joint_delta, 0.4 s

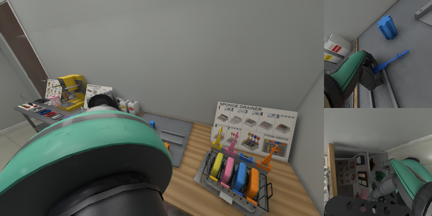R joints -50 -10 30 82 112 -61 -14, 73 -222 701, 55 83 -9, 57 -45 -69, 96, tips 15 -12 123, 21 106 124, 4 106 125, -13 107 122, -28 104 102. L joints 5 91 -83 52 56 22 80, 156 802 807, 1 1 -100, -74 -67 -1, 7, tips 17 -31 106, 18 -61 107, 7 -44 71, -10 -40 64, -21 -39 58. Torso joints 337. Base. Head 63 28. Camera 60 82 1421, 38 79 -49, 89 -45 -4

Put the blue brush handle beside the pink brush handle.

Rt500500500i500500500m500500500r500500500l500500500 L498555497558516498492493t500497499i501505499m500500495r500500495l500500496 B500500500 E499500
